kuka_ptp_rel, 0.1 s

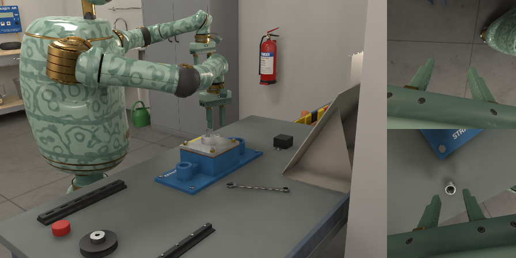R joints 83 -8 -86 68 -141 110 100, 458 103 70, -1 -1 -100, -87 -50 1, 40. L joints 89 80 -70 103 137 -129 18, 420 462 212, 0 0 -100, -77 -63 0, 60. Torso joints 330. Base. Camera 416 -1245 491, -3 95 -31, 100 2 -4

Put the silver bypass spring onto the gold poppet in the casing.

R: PTP_REL {A1 0.00, A2 -0.04, A3 -0.01, A4 -0.05, A5 0.00, A6 0.00, A7 -0.01}
L: PTP_REL {A1 -0.02, A2 0.01, A3 0.01, A4 -0.03, A5 -0.02, A6 0.03, A7 -0.06}
